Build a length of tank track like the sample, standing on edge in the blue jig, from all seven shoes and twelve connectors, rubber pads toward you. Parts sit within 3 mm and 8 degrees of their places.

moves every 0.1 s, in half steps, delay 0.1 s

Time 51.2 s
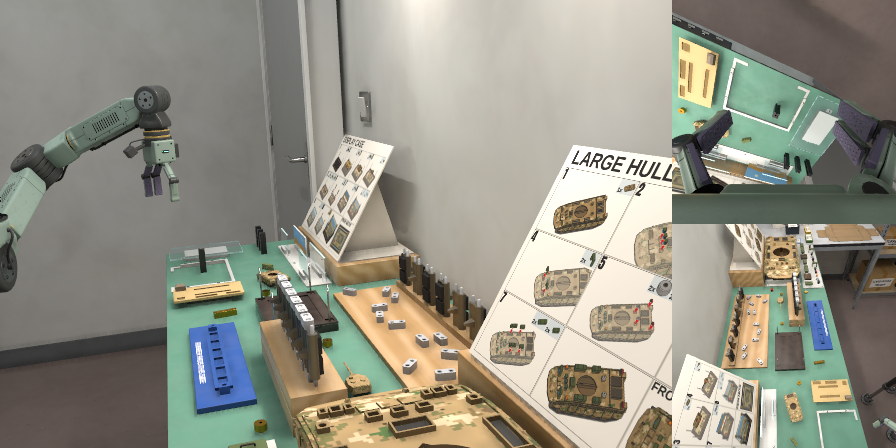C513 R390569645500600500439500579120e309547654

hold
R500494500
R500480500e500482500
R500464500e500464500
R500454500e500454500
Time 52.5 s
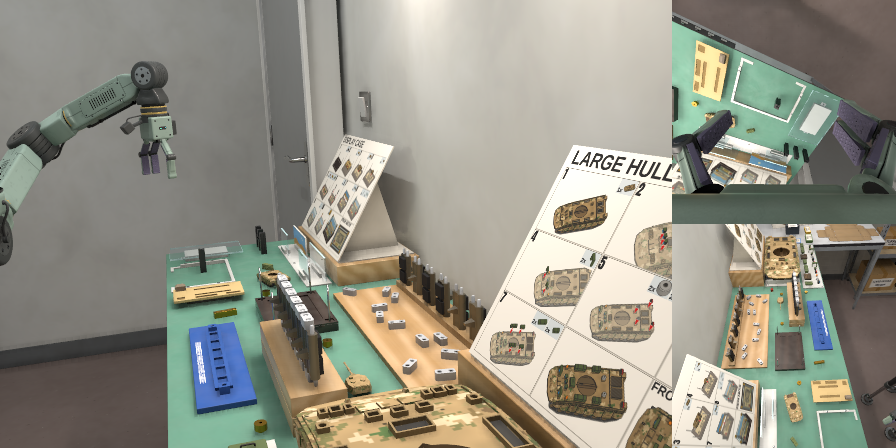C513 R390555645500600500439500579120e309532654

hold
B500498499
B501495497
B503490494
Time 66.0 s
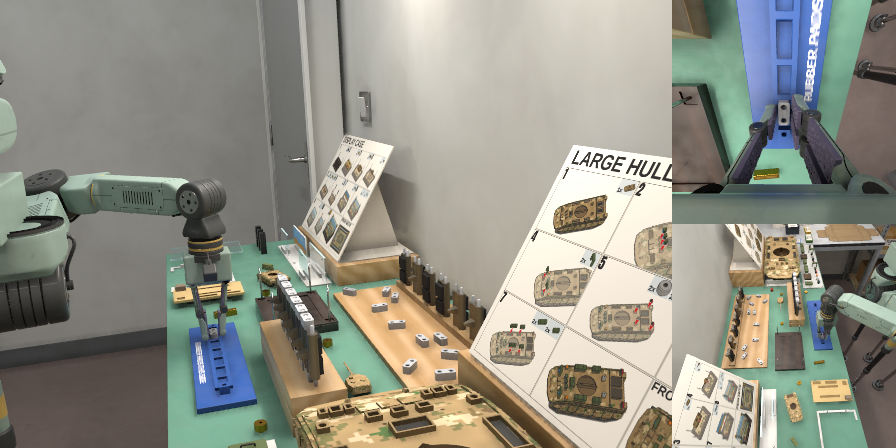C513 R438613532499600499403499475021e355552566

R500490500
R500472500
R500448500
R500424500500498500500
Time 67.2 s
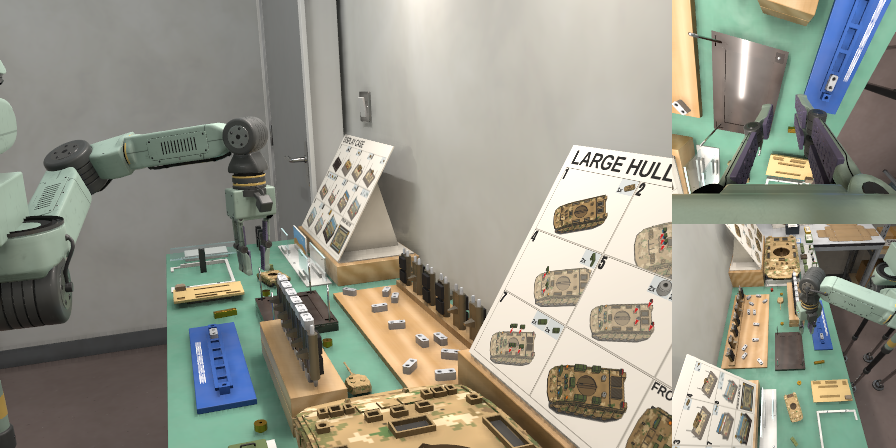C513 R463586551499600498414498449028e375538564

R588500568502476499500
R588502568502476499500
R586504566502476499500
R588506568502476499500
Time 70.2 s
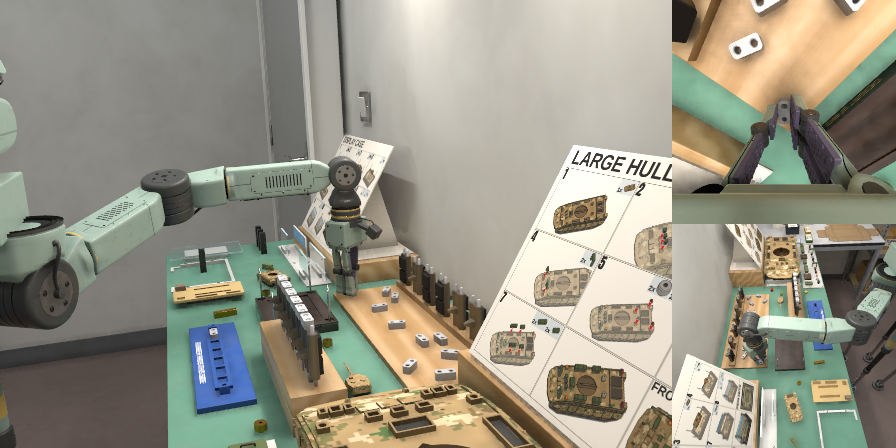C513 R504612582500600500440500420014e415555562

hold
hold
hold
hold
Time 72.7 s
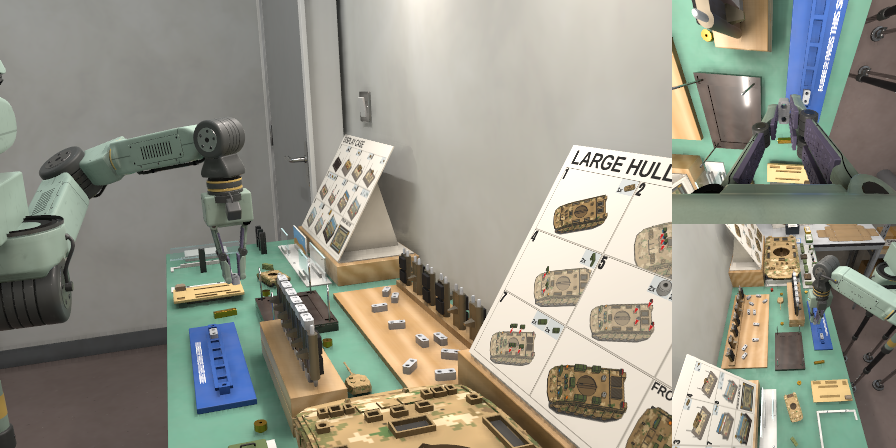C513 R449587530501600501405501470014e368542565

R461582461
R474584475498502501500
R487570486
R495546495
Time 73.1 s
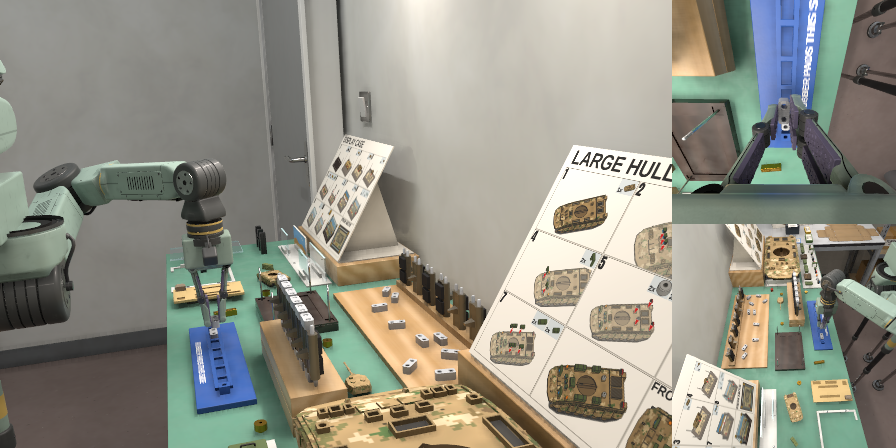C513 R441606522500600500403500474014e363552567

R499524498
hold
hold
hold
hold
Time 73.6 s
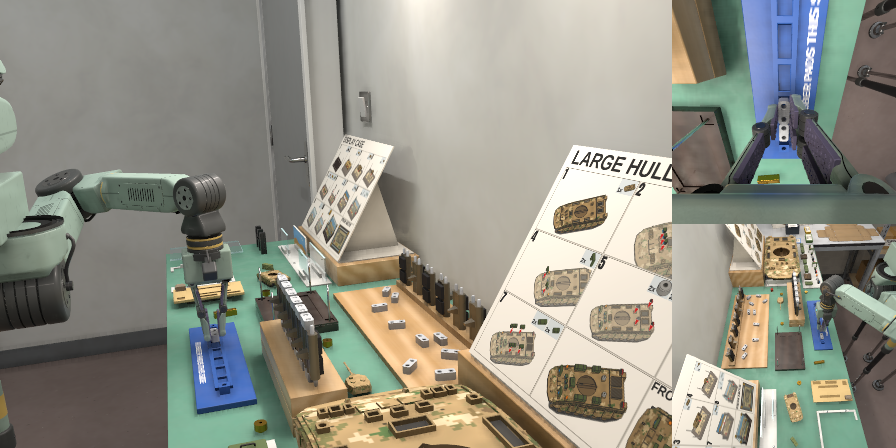C513 R441609522500600500403500474014e363553568

R498508501
R498514501502500501500
R498516499
R500514500
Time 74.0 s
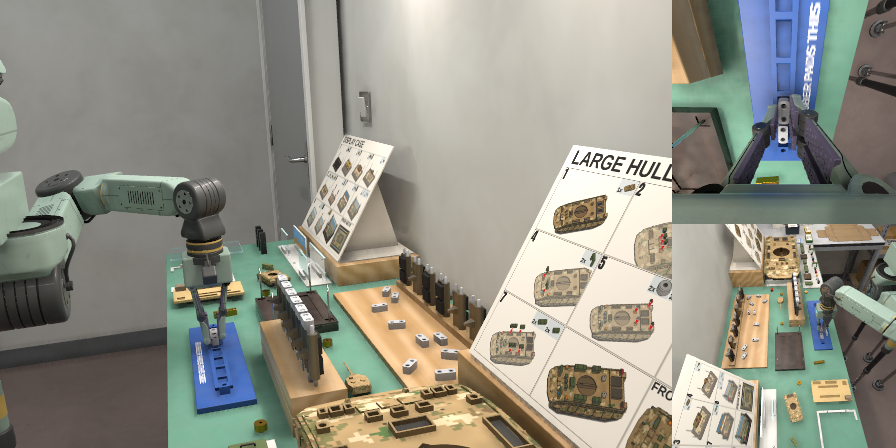C513 R440611522500600501403500474014e363554568

R500510500
hold
hold
R500502500500500500510
R500502500500500500508
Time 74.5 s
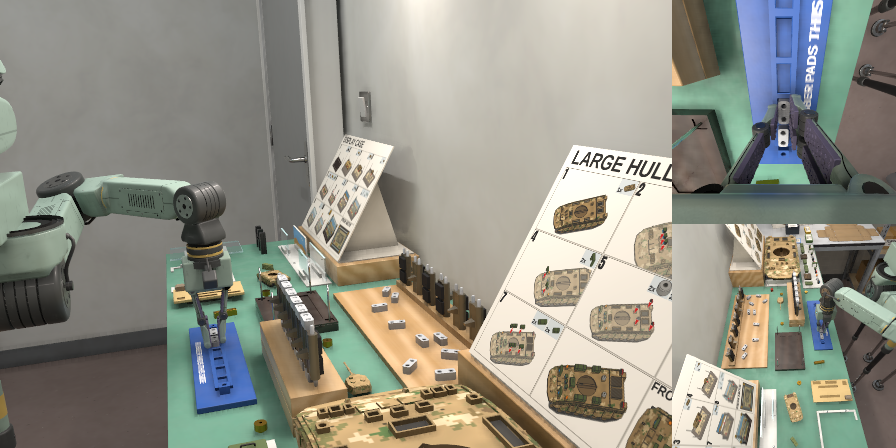C513 R440613522500600501403500474014e363554568

hold
hold
R500490500
R500472500
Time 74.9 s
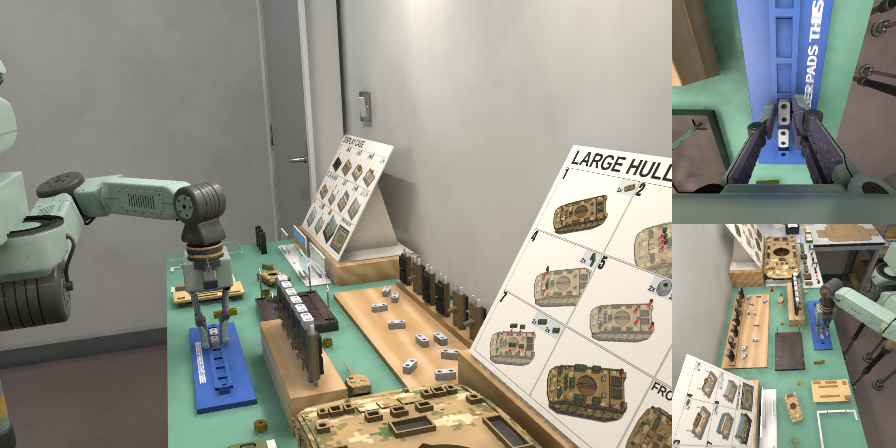C513 R440613522500600501403500474021e363555568

R507448506500502500500
R521424514
R539414525500506500500
R554418537499512502500
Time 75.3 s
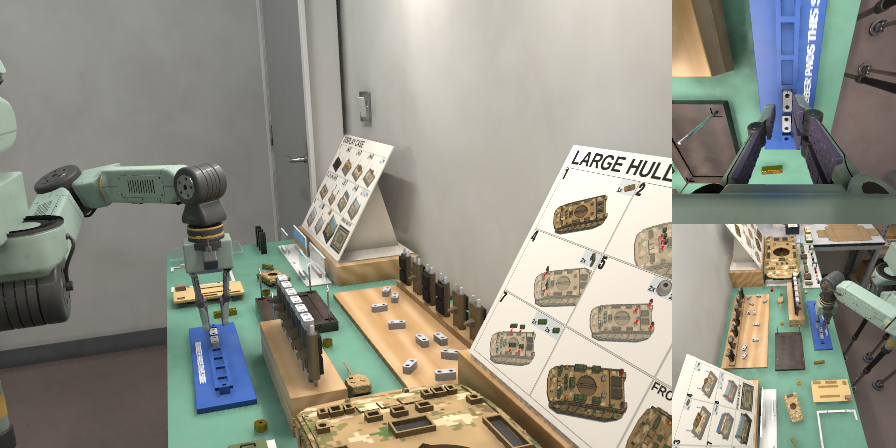C513 R442602524500600501403501475022e364550567

R570432547499516502506e554472498
R581446554500518500500
R584458557500518500500
R588472558502518499500
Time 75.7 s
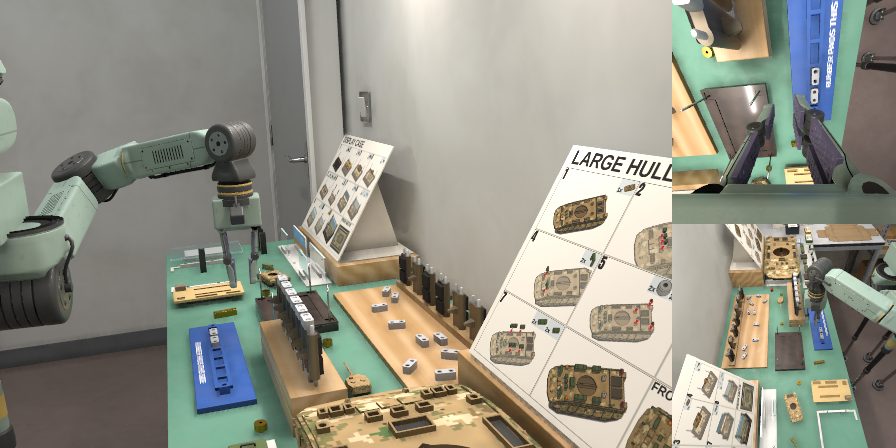C513 R459585535500600500401500488028e379544567

R592482559502518499500
R592490561502520499500
R593496563501520498500
R593500563501518498500
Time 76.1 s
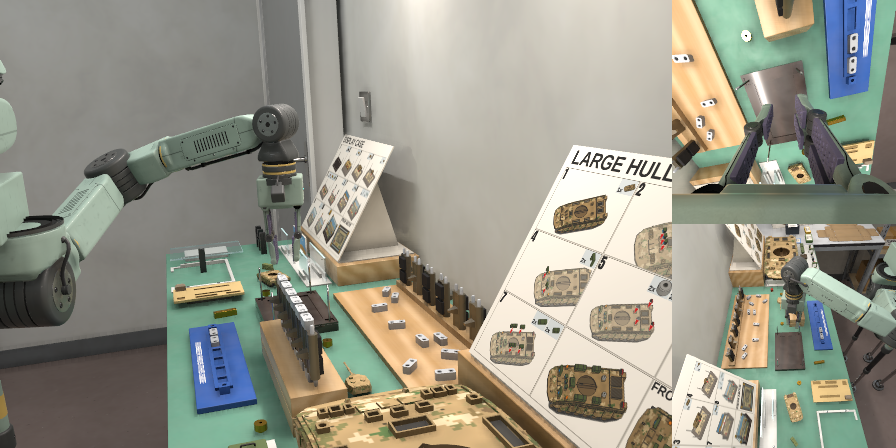C513 R479581548500600500400500502028e396545566

R592506561502518499500
R594510561502520499500
R594514561502520499500
R593520563502518499500
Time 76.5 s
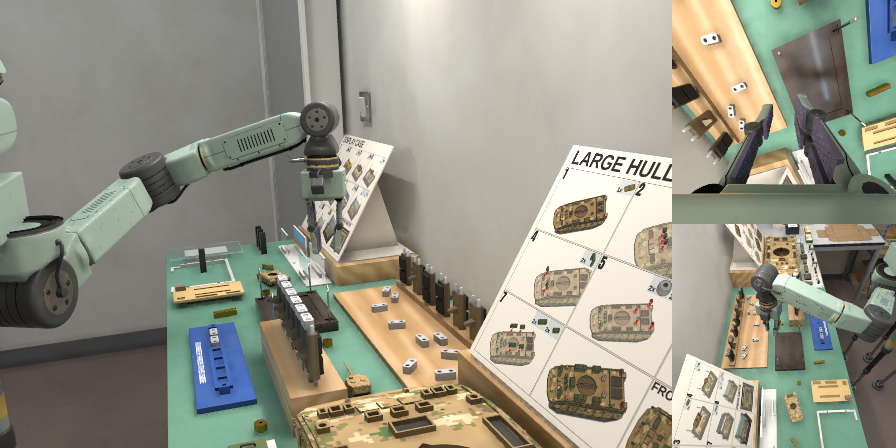C513 R496582560499600499401499515028e410547562

R590532560502516499500
R584546557503514497500
R574564550503510497500
R554578537
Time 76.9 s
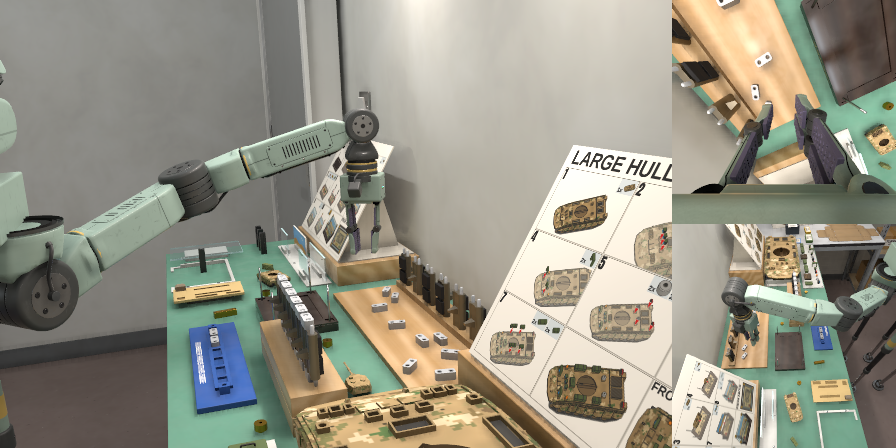C513 R517590575499600498404500528028e435553550

R535578524
R517562513504500499500
R507540506
hold
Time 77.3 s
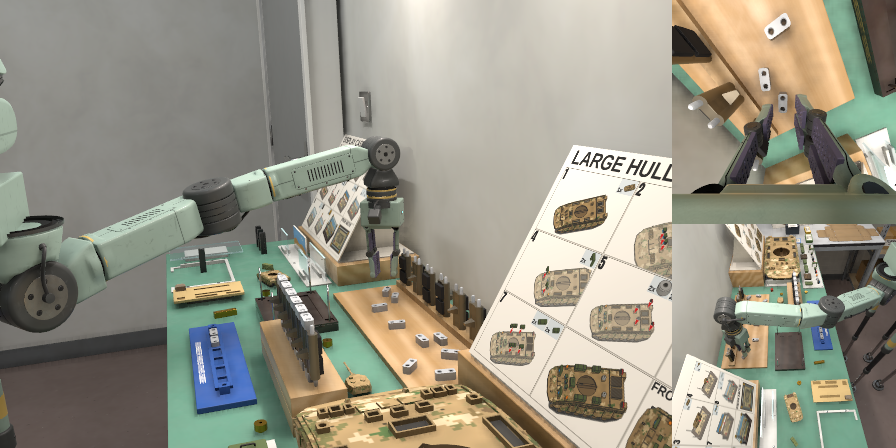C513 R523605579499600499404500528028e440559547

hold
hold
R502500501
hold
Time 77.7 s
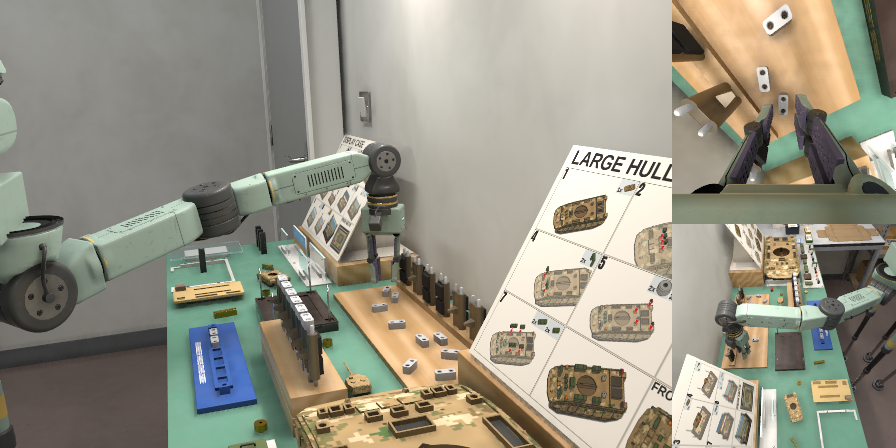C513 R523606579500600500404500528028e440559548

hold
hold
R502512501
R504524501500498500500
R502530501
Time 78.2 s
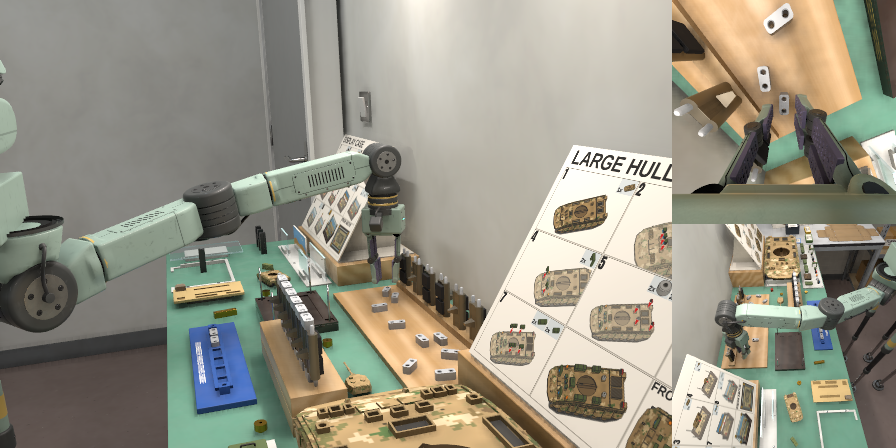C513 R524607579500600500404500528028e440561547

R500528500
R500516500
hold
R500500500
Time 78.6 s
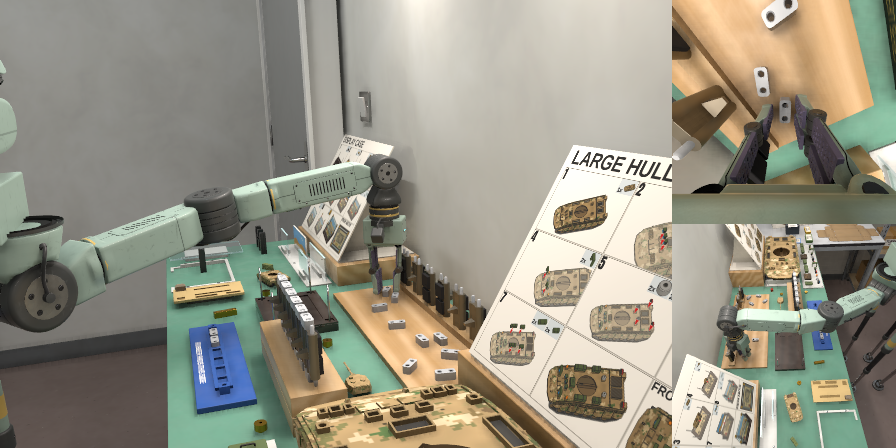C513 R524612579500600500404500528028e440563548

R500500500500500500472
hold
hold
hold
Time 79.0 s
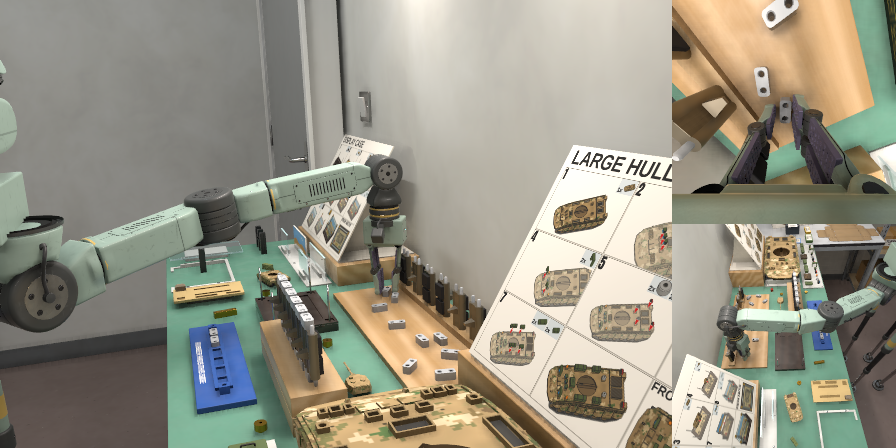C513 R524612579500600500404500528014e440563548

hold
hold
hold
hold
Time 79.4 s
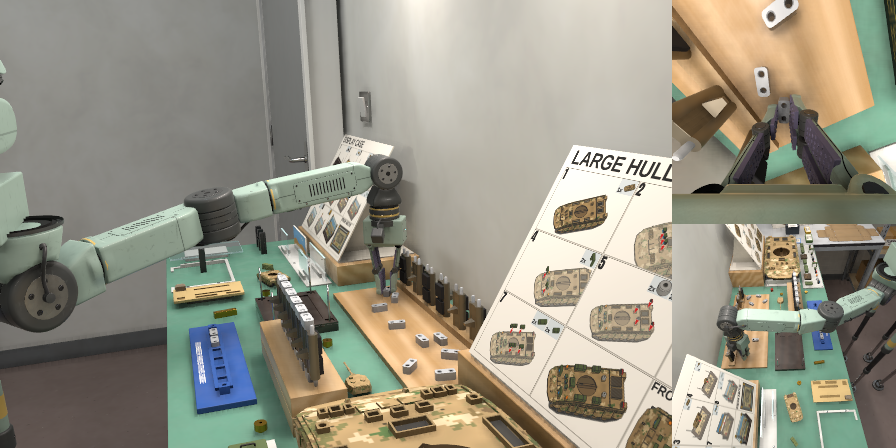C513 R524612579500600500404500528014e440563548

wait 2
R500482500
R496460499
R488436491
R476420479500498500500
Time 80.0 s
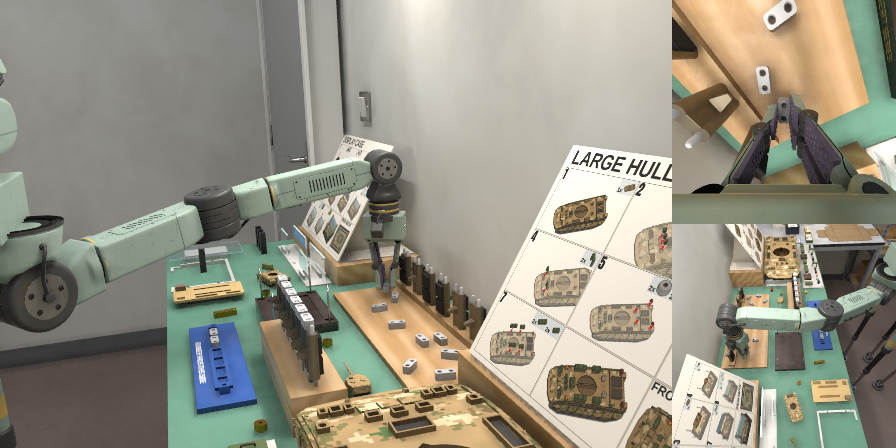C513 R523606579500600500404500528014e439559548

R459418467500494500500
R443428456498488501500
R431440447498484501500
R424450441498484501500
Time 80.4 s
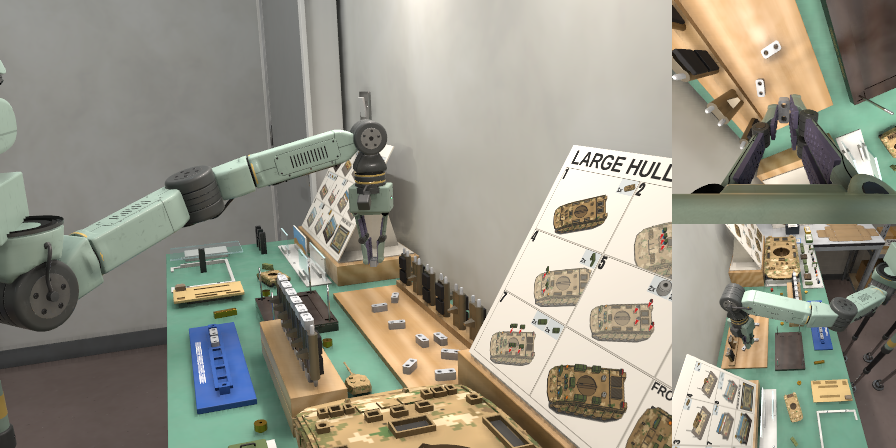C513 R514589571500600501402500521014e425550556

R421464438498484501500
R420474436498482501500
R416482433498482501500
R416488433497482503500
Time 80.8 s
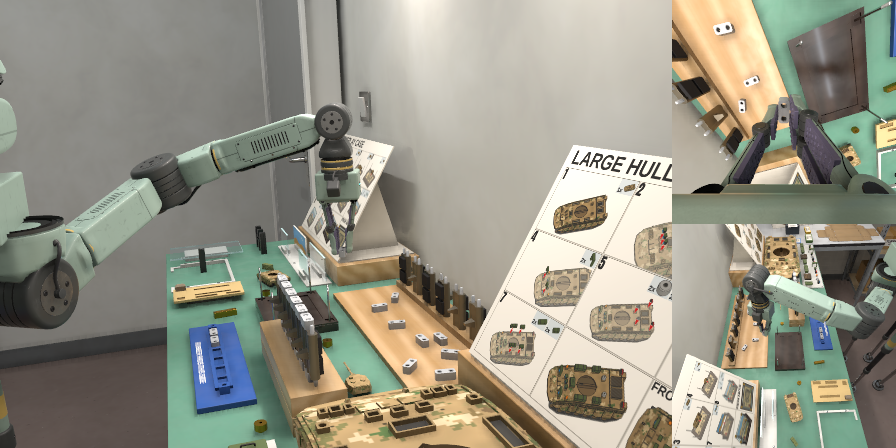C513 R499583558501600501401501510014e411547562

R416494433497482503500
R415498430498484501500
R414502432498484501500
R418506433498482501500
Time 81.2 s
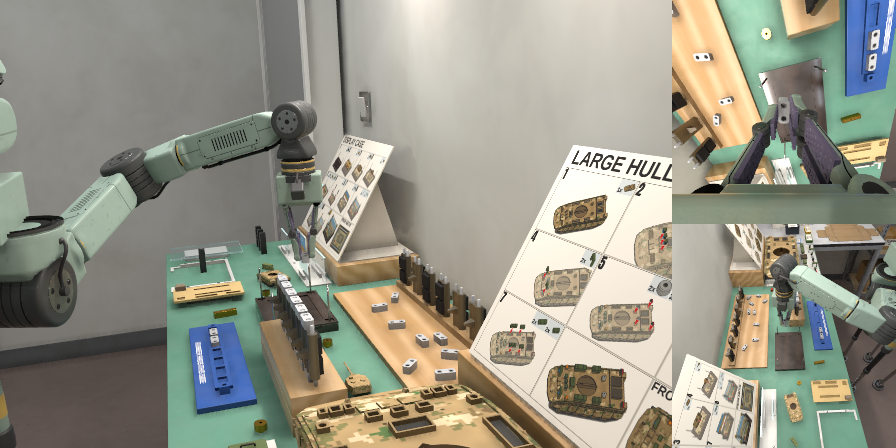C513 R481581543501600501400501498014e396544565

R420510434497482503500
R416516433498482501500
R418524433498482501500
R421534436498484501500e448500501
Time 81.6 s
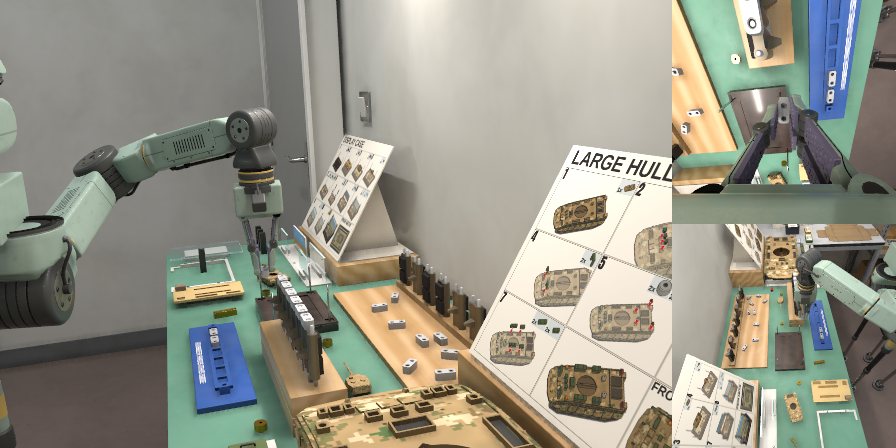C513 R463583529501600501401501485014e383542566

R430550443498488501500e454506502
R440564451496492501500e464516503
R454578461
R470580474498498501500
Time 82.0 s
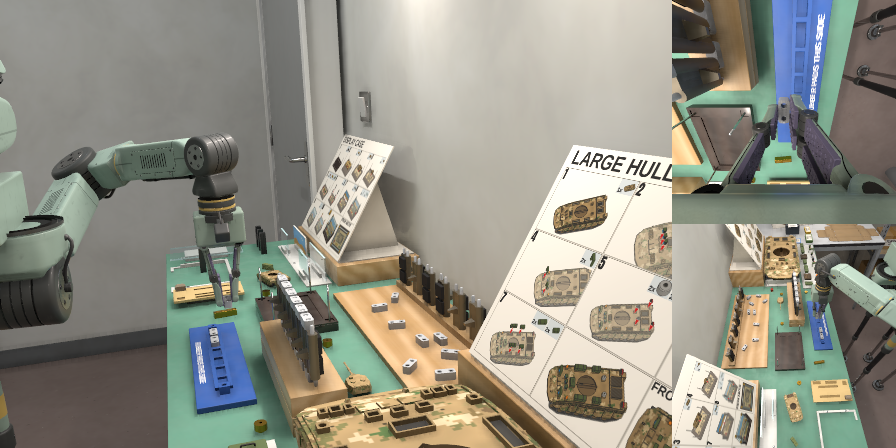C513 R446596515500600501403501475014e372545567

R485566486
R493546494
R496524499
R500508500
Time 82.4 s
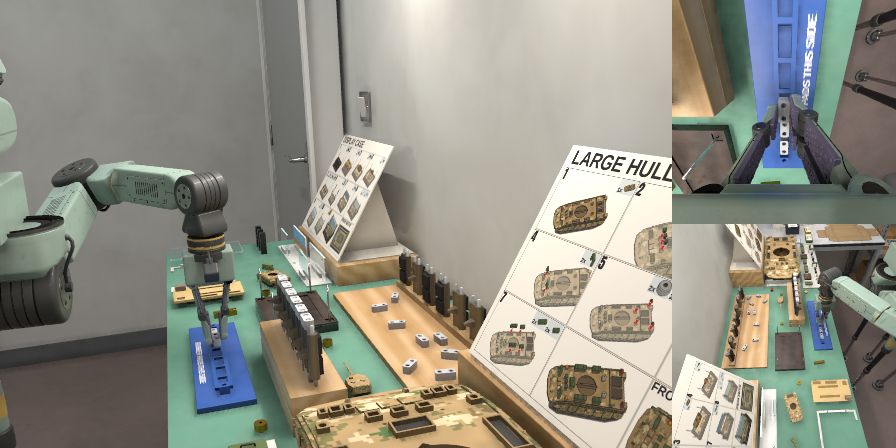C513 R443608513500600500403500475014e372549568

hold
hold
hold
R499506502501500498500
R499514502502500499500
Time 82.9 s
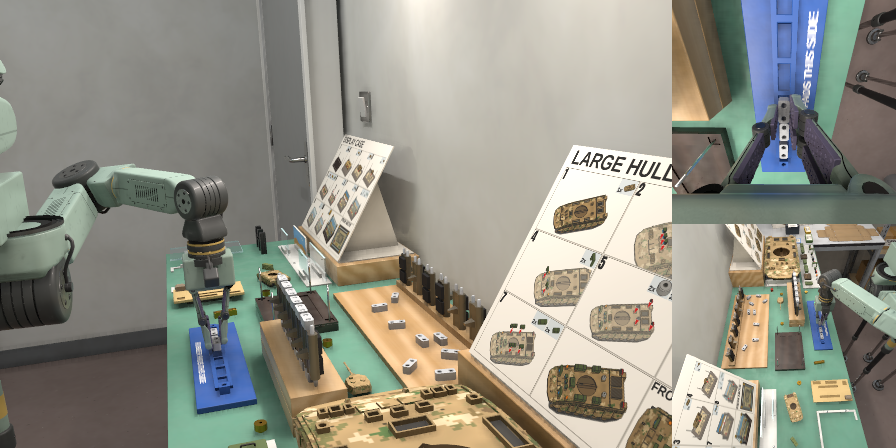C513 R443609513500600500403500475014e371550568

R499518502
R500516500
hold
hold
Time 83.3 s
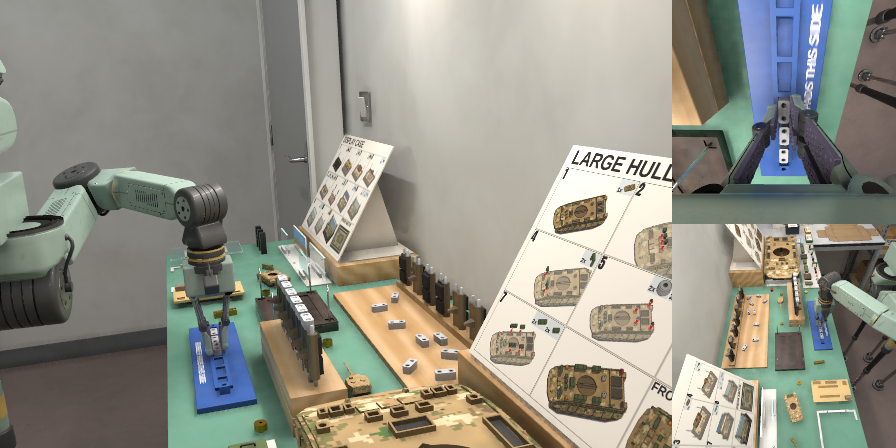C513 R443613513500600501403501475014e372550568

R500502500
hold
R500502500500500500510
R500502500500500500508
hold
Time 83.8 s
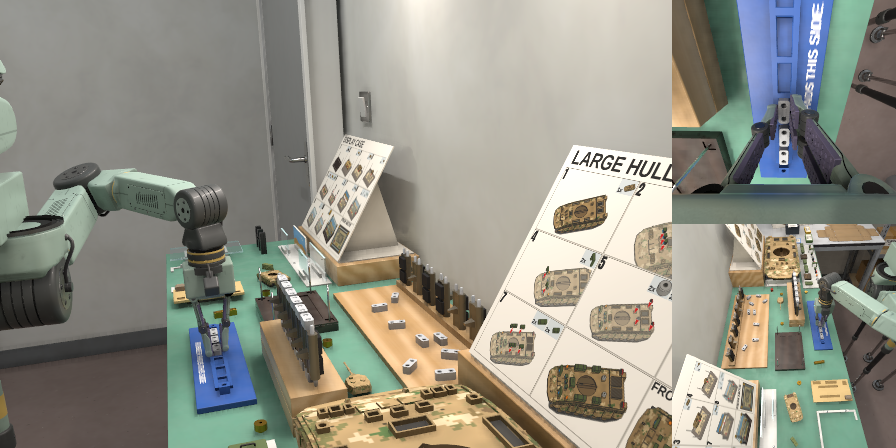C513 R443613513500600501403501475021e372551568

hold
R500496500
R500480500
R500460500
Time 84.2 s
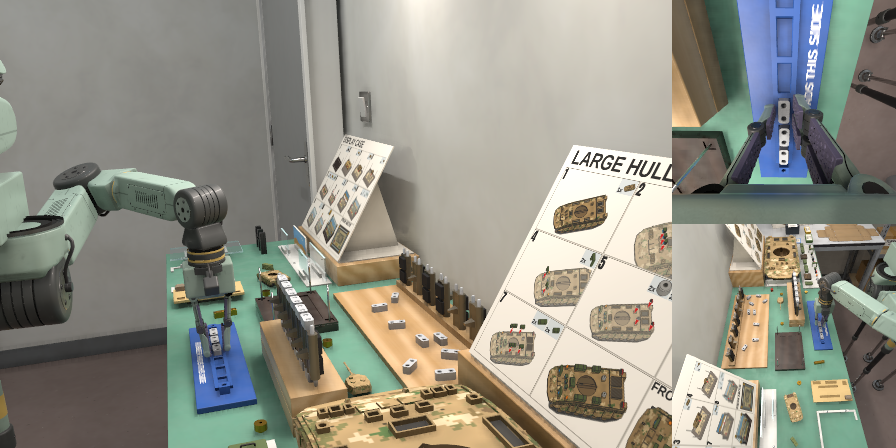C513 R443611513501600501403501475022e372550568

R500434500500502500500
R502412501500504500500
R509398498500510500500
R519396492499516502506
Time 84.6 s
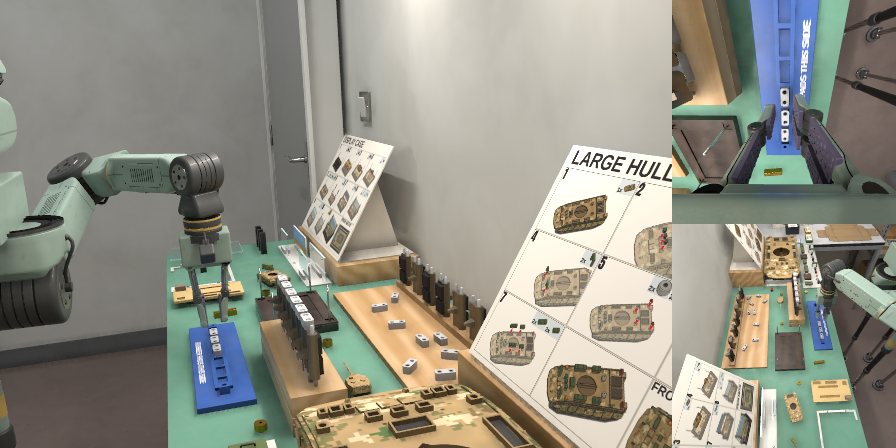C513 R444593513501600501402501478022e371544566

R538402487499520502500
R559414480499524502500
R577432473500526500500
R589450469500524500500e596464473
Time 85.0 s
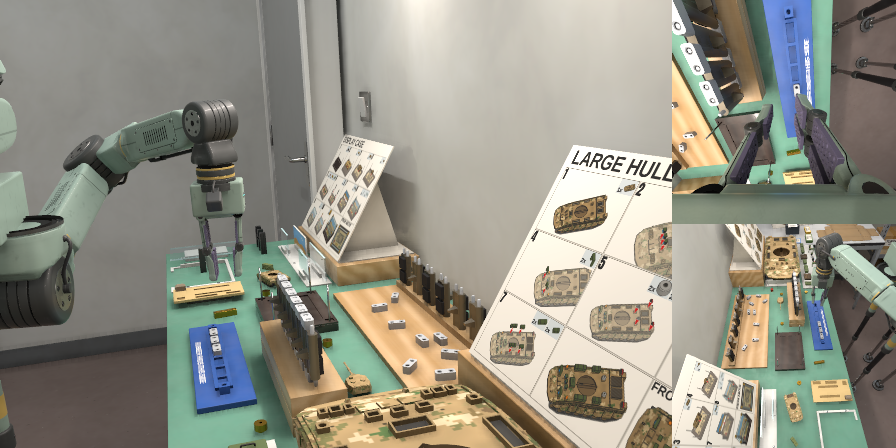C513 R453576510500600500400500493028e381537564

R600466466500524500500e602470466
R604480465500526500500
R604492465501526498500
R607498464501524498500
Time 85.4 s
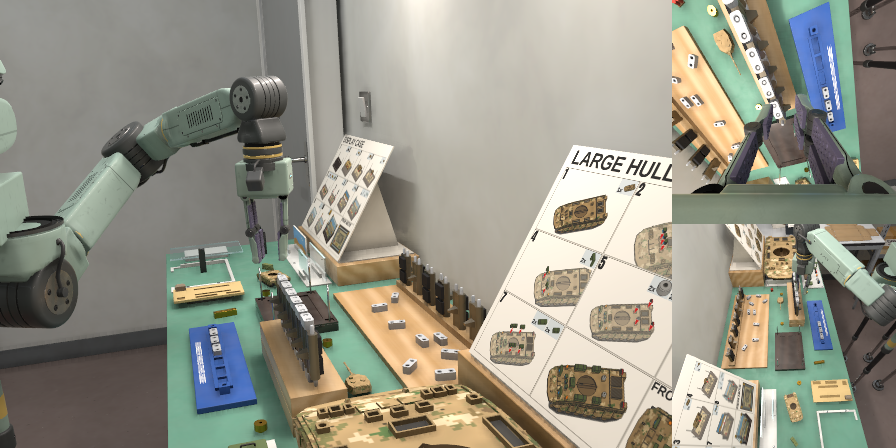C513 R477569502499600500401499514028e409531555

R604508465501524498500
R604514465501526498500
R602524465501524498500
R600534466501524498500
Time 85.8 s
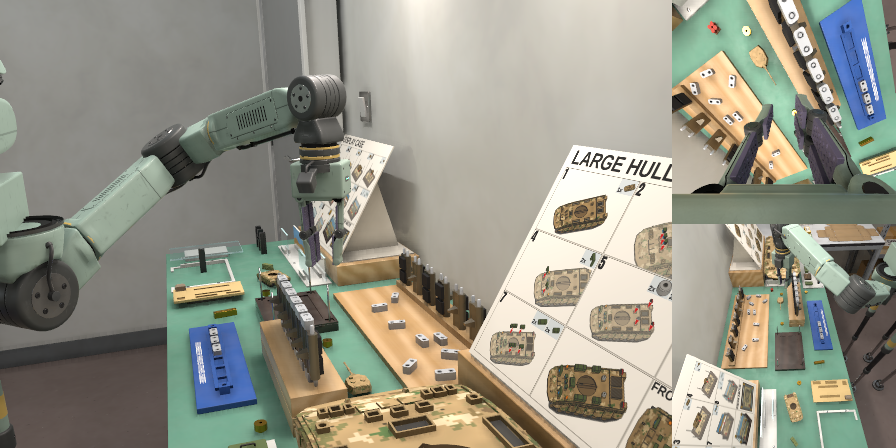C513 R500571494499600500405499532028e430534545

R597546467499524498500
R588558471499522496500
R577576474501518496500
R563588479501514498500
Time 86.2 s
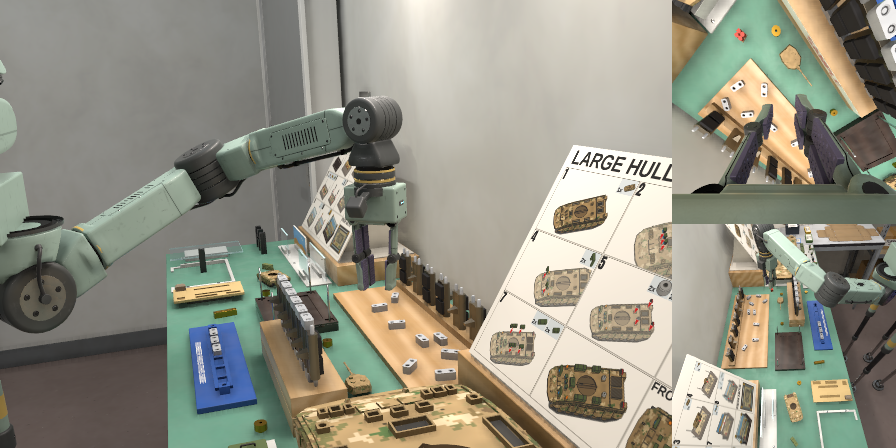C513 R519584488499600500412499547028e445542535

R543594486
R527592491
R516576494
R507550498
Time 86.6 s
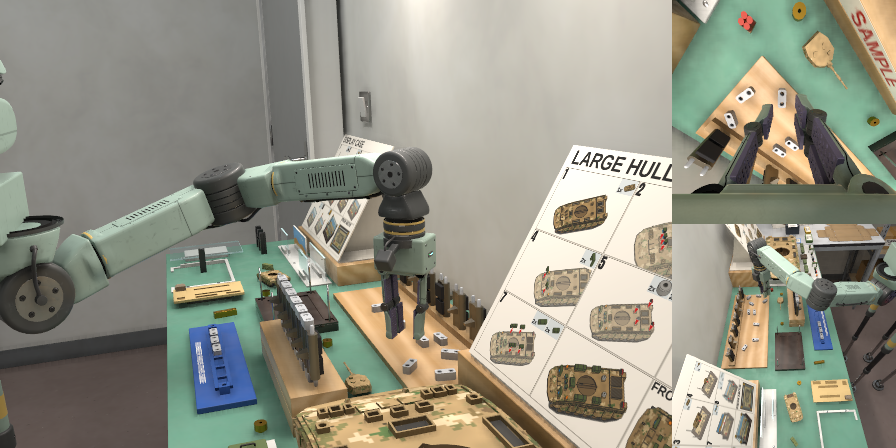C513 R526602486499600500413499549028e450552533

R502526501
hold
hold
hold
hold
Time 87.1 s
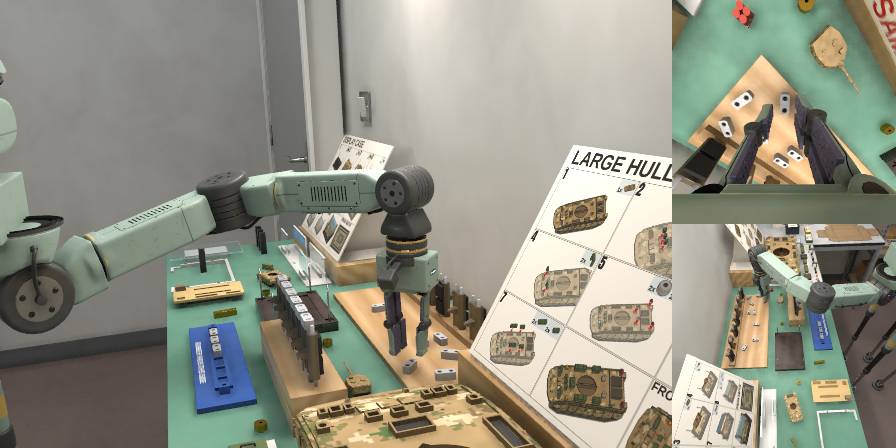C513 R526606486500600500413500549028e450553534

R498512499500502500500
R498524501500504500500
R499530502500504500500
R499528502
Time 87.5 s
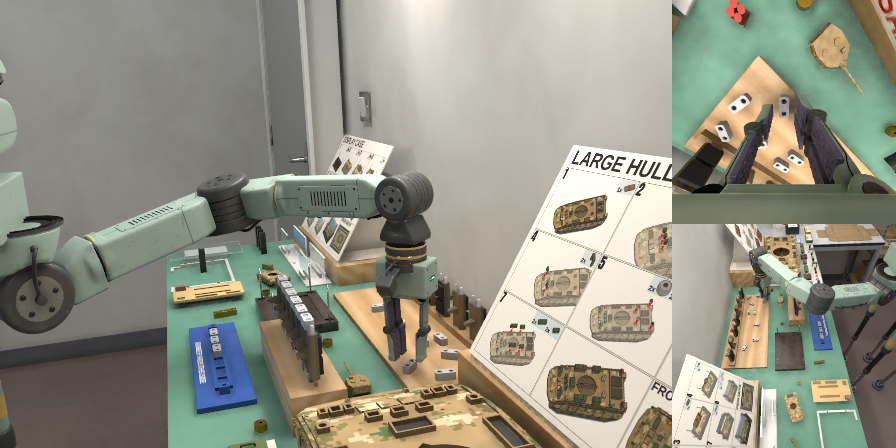C513 R526610486500600500414500551028e450555535

R500516500
R500504500
hold
R500500500500500500472
hold
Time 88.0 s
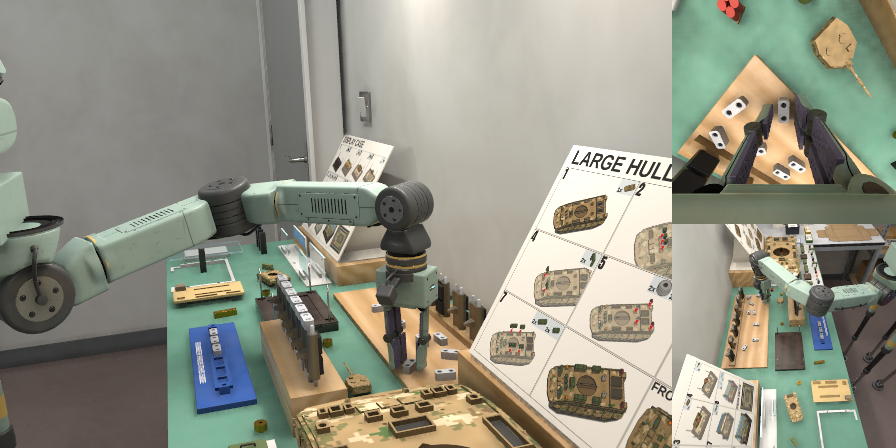C513 R526612486500600500414500551028e450556535

hold
hold
hold
hold
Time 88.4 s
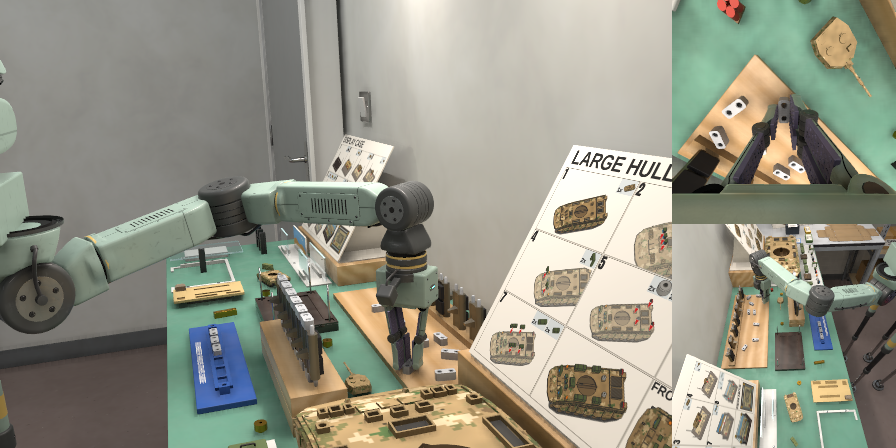C513 R526612486500600500414500551014e450556535

hold
hold
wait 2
R500480500
R500458500
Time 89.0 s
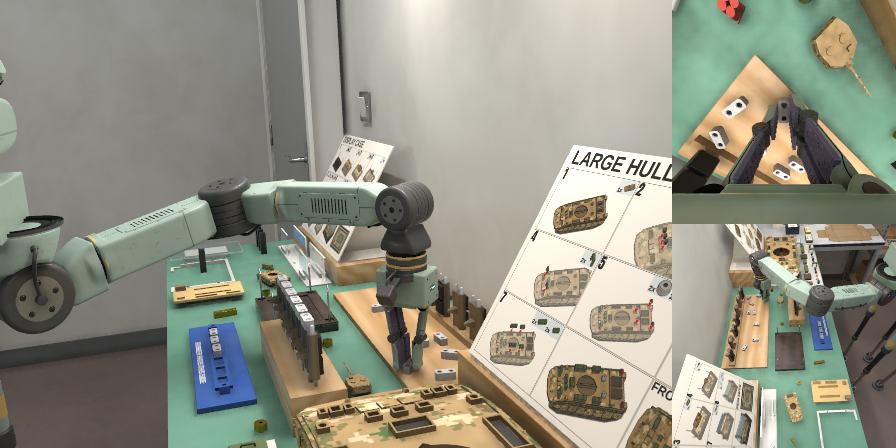C513 R526612486500600500414500551014e450556535

R500430500
R498408499500496500500
R491394502500488500500
R483392504500482500500
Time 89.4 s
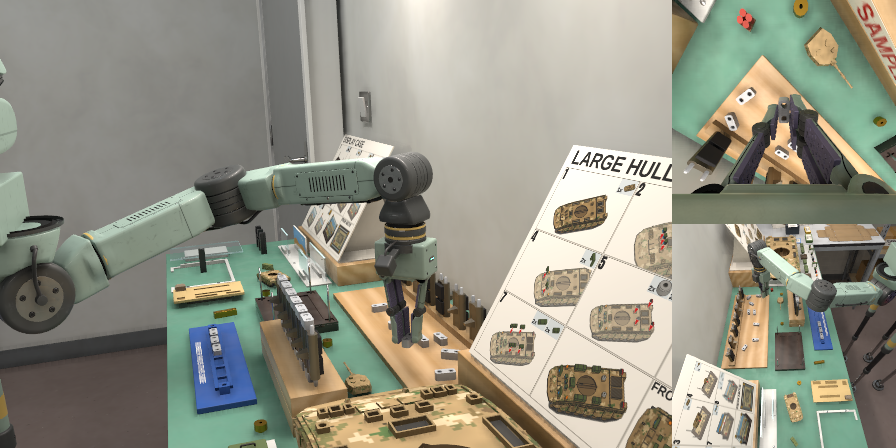C513 R526598486500600500414500550014e450550533

R465398509502480501500
R447406513502476501500
R428424516500474500500
R413444519499476502500
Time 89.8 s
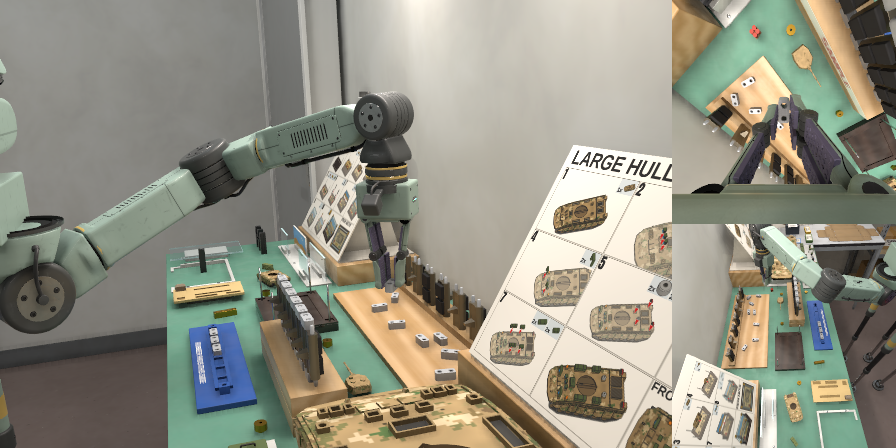C513 R516573488501600500406501534014e441536536

R399462523499474502500e423464550
R395478524499474502500e416470553
R390492525499474504500e423498558
R390502525499476504500e431520559
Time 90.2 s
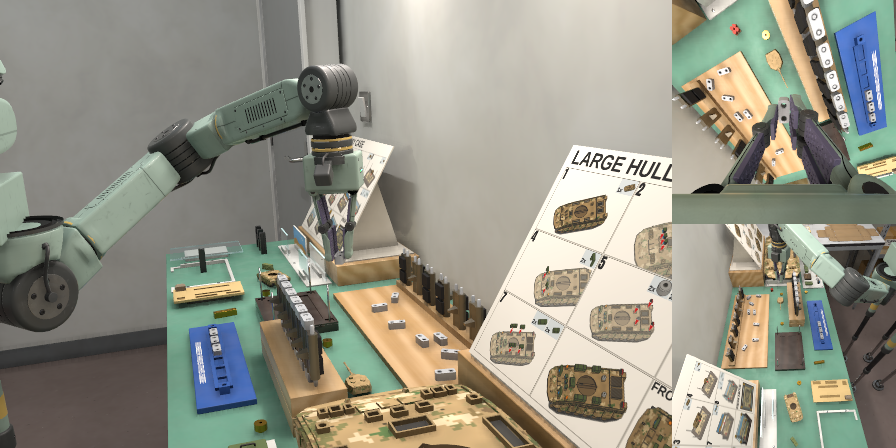C513 R494566493502600501401501515014e423531548

R395514524499476504500e426518553
R395520524499474502500e417512549
R395532524499474502500e410514545
R401546524499474504500e409520540
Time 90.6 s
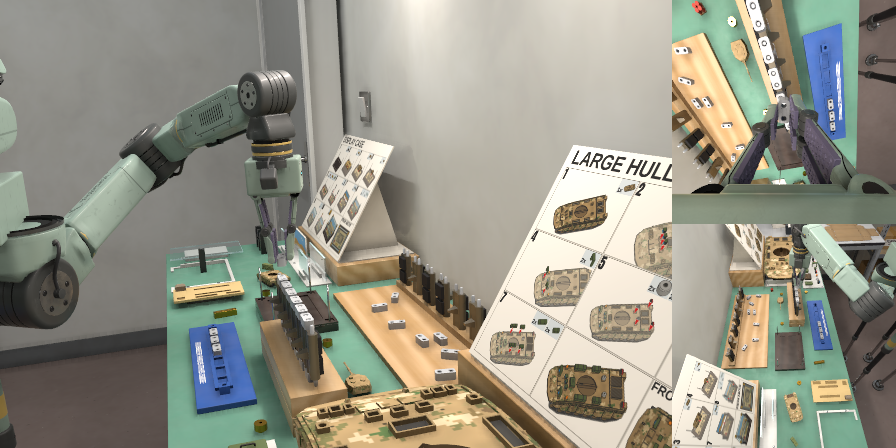C513 R471569498501600501400501496014e405534558

R412562521499476504500
R421578517498476501500
R436590514498482501500
R452596510499488502500
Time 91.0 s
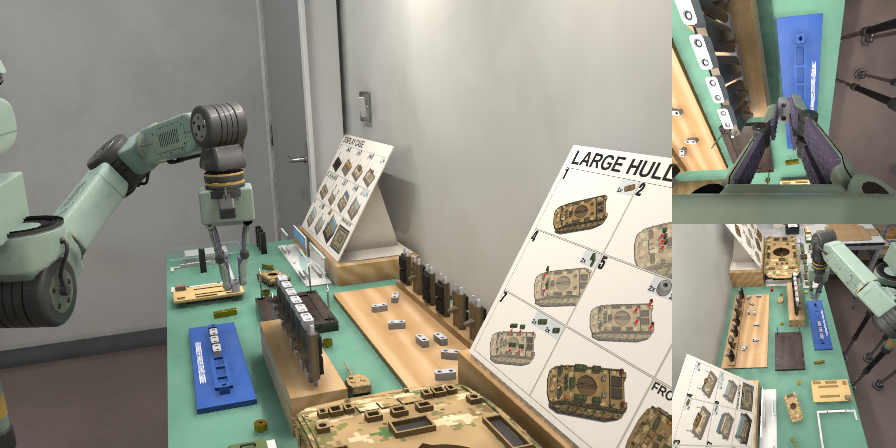C513 R453584502501600500402501478014e388541565

R469596507
R480590505500498500500
R487574503
R494550500
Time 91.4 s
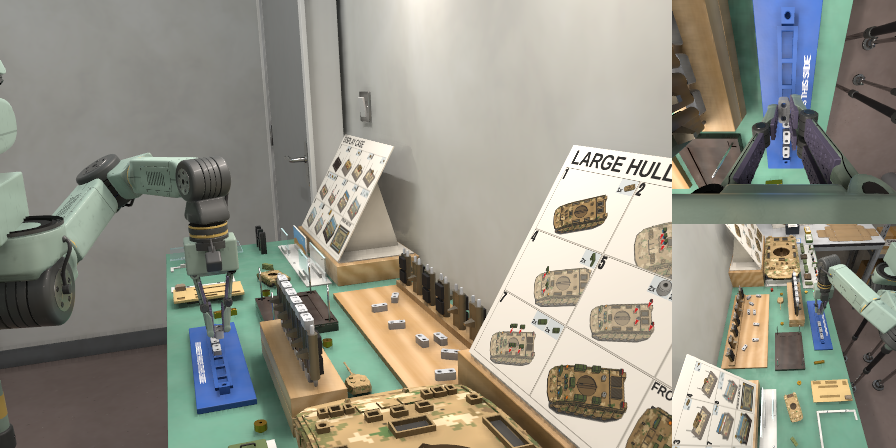C513 R446604503500600500403500475014e384550568

R498524499
hold
R500500500
hold
hold
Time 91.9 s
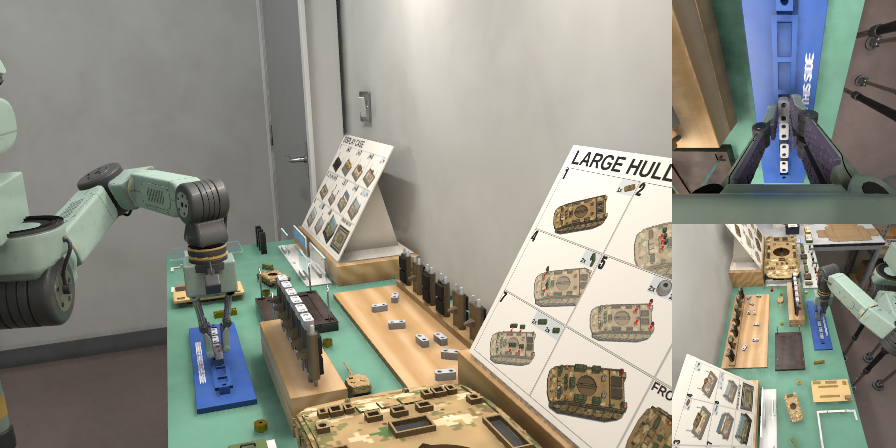C513 R446609503500600500403500475014e384551569

hold
R500506500499500498500
R498514499
R498518501
R499516502
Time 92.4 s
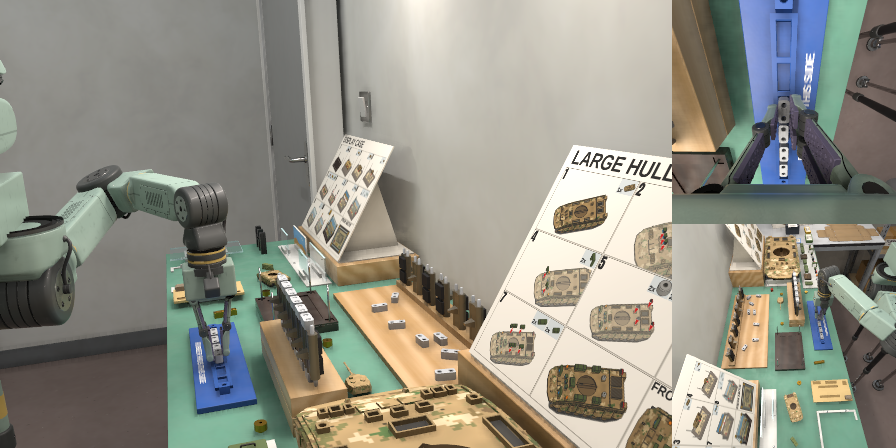C513 R445612503501600500403501475014e383553569

hold
R500502500
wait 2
R500502500500500500510
R500502500500500500508
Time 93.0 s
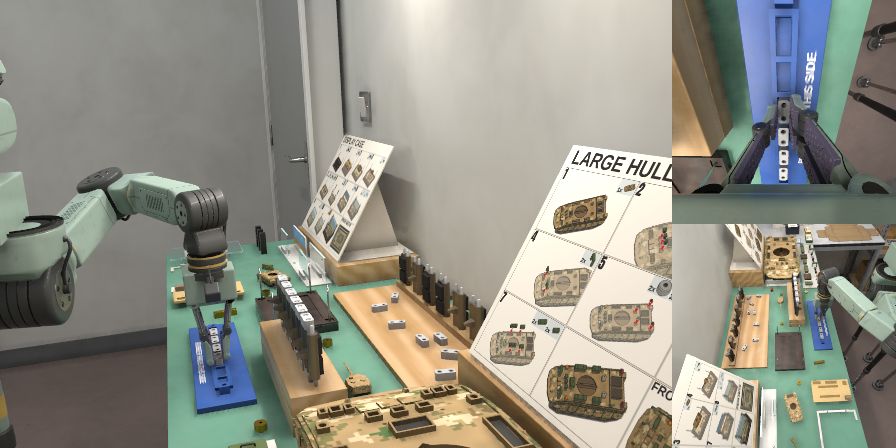C513 R445612503501600500403501475014e383553569

hold
hold
R500490500
R500474500
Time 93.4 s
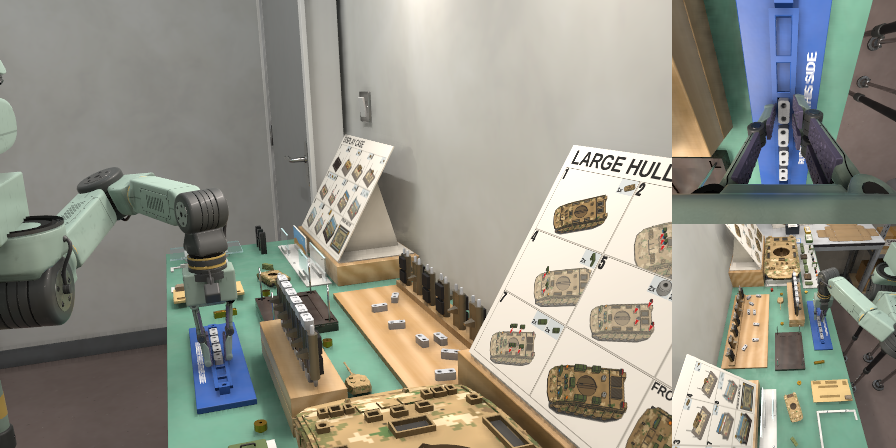C513 R445613503501600500403501475022e383553569

R500450500
R500426500500498500500
R504408499500490500500
R509400498499482502500e499440481
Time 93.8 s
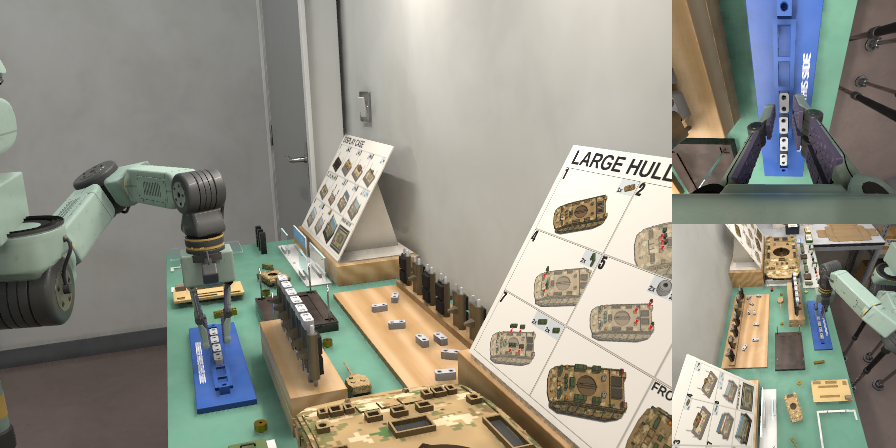C513 R445600503501600500404501473022e382547568

R520400495499472502506
R536408489500464500500
R556418484500460500500e558456474
R574434478499460502500e588482479
